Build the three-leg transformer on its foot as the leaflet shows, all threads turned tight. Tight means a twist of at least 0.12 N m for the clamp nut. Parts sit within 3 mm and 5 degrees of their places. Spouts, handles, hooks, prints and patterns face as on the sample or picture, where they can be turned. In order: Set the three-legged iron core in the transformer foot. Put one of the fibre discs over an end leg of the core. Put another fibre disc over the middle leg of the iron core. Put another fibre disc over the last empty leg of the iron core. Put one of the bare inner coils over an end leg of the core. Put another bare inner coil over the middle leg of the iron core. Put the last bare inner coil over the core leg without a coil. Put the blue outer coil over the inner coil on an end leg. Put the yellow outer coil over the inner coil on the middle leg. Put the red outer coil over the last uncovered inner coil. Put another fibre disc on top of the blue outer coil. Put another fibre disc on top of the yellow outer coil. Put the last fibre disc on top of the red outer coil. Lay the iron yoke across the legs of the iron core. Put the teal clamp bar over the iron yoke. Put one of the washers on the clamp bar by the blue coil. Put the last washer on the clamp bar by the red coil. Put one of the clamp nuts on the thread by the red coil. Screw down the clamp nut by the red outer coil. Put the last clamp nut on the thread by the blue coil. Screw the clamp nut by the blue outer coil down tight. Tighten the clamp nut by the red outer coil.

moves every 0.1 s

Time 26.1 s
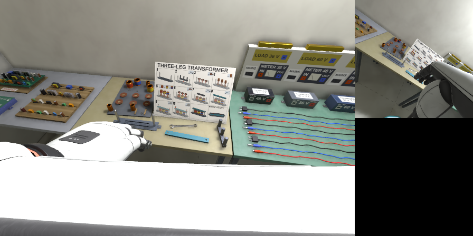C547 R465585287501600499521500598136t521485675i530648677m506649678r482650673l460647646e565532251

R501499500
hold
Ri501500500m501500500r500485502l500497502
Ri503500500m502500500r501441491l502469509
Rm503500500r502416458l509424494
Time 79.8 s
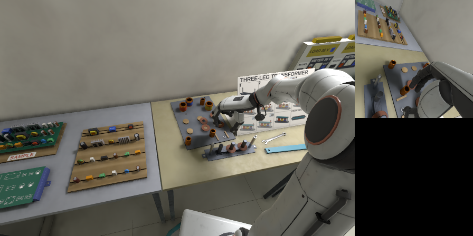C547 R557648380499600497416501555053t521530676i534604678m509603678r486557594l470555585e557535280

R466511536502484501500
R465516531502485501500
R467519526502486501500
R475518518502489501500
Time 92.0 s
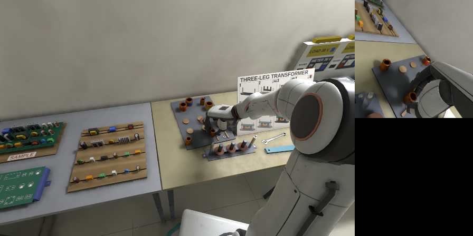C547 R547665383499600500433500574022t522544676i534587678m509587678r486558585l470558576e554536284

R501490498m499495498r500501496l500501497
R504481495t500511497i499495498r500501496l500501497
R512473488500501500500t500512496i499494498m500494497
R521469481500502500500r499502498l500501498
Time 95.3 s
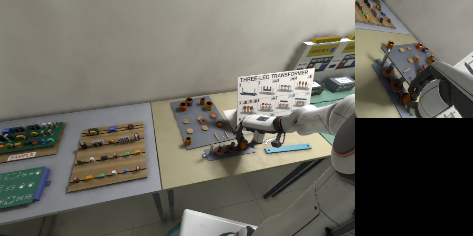C547 R581659362499600500440500580022t522544676i534587678m509587678r485561580l469560572e560533271

Rt500499500i500502500m500502500
Rt500499500i500503500m500503500
Rt500498500i500503500m500503500
Rt500496500i500504500m500504500
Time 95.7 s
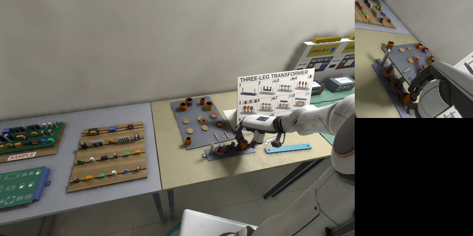C547 R581659362499600500440500580027t522542676i534590678m509590678r485561580l469560572e560533271

Rt500497500m500504500r500499502l500499502
Ri500503500r501496505l501496504
Rr500498508l500498506
Rr500499505l502497505
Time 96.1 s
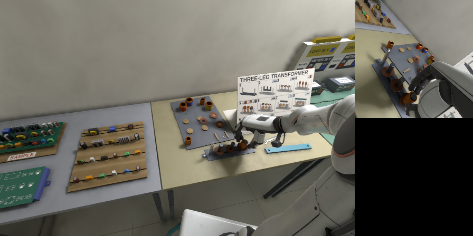C547 R581659362499600500440500580034t522539676i534594678m509594678r486557585l469556576e560533271

Rr500500503l501499507
Rr500500503l501499506
Rl500501504
Rr500500503l500500502
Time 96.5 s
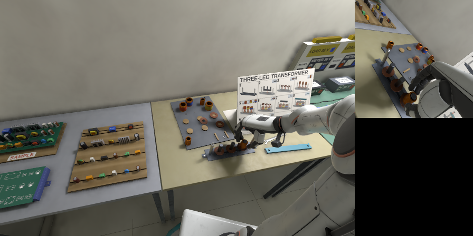C547 R581659362499600500440500580034t522539676i534594678m509594678r486558589l470555583e560533271

R498495499t500499500i500501500m500501500r500500503
R496486500r500500503l501500501
R488478501m500501500r500500503
R474475503
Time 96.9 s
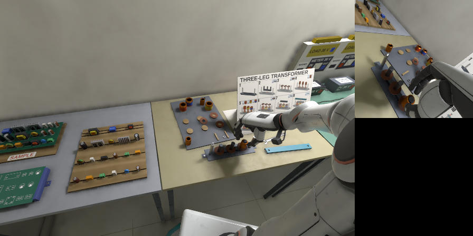C547 R579654363499600500440500580036t521538676i534595678m509595678r486558593l470556584e557532268

R462478504
R454485505
R450492505
R449497505
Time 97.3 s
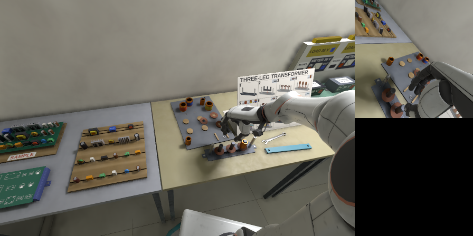C547 R561648365500600499440501580036t521538676i534595678m509595678r486557594l470556585e550530260

R449499505
R449501506
R449503506
R450505505
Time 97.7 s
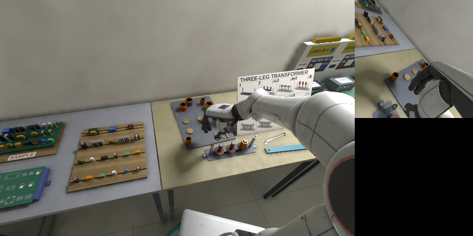C547 R539648367501600499440502580036t521538676i534595678m509595678r486557594l470556585e547530258

R451506505
R452507505
R459508504
R471508503
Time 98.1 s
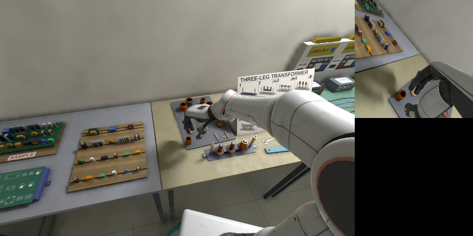C547 R519652369501600498440502580036t521538676i534595678m509595678r486557594l470556585e546530260

R484507501
hold
R500500500
hold
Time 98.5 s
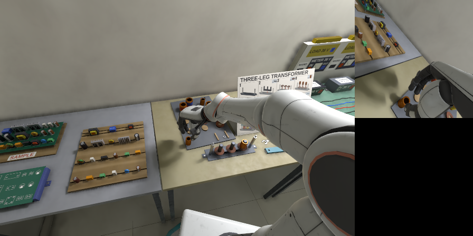C547 R514653370500600499440501580036t521538676i534595678m509595678r486557594l470556585e545530262

hold
R501508499500499501500
R502516499
R502521500
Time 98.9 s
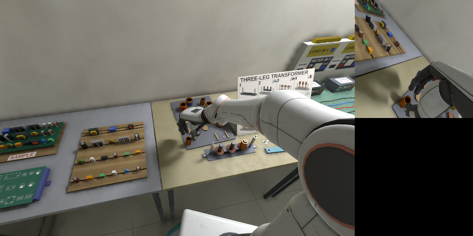C547 R514657370499600499439501579036t521538676i534595678m509595678r486557594l470556585e545531265

R501520500
R500517499
R500510499
R500504499
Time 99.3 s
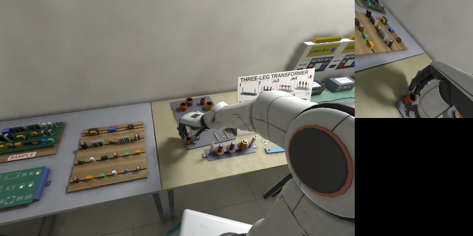C547 R514664370499600499439501579036t521538676i534595678m509595678r486557594l470556585e545532270

R501501499
hold
hold
Rt500501500i500498500m500497500
Rt500504500i500496500m500495500
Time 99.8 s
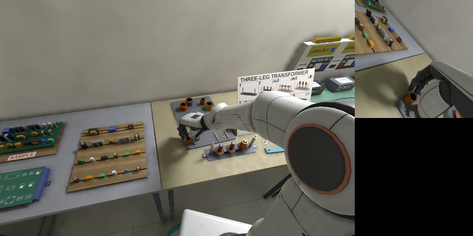C547 R514665370499600499439500579035t521538676i534595678m509595678r486557594l470556585e545532270

Rm500495500
Ri500496500m500495500
Rt500503500i500496500m500495500
Ri500496500m500495500
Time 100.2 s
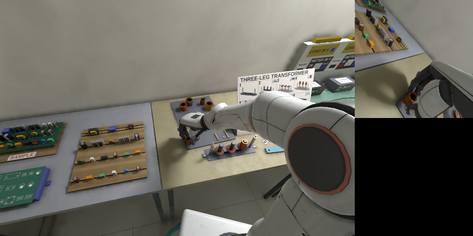C547 R514665370499600499439500579026t522542676i534589678m509588678r486557594l470556585e545532270

Rt500503500i500496500m500495500
Rt500498500i500496500m500500499
Ri500495500m500501499
Rt500503500i499500500m500498499
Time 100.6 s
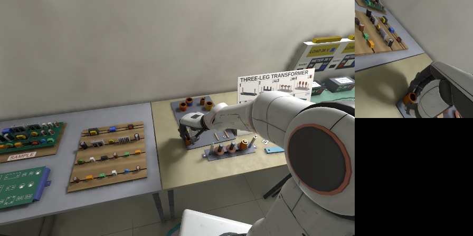C547 R514665370499600499439500579024t521540676i534585678m509587678r486557594l470556585e545532270

Rt501510498i499499499m500494499r500500497l500500498
Rt501511498i499499499r500500496l501500496
Rt500508498m500496499r500500496
Rt500509498i500496499m500495498r500500496l501501496
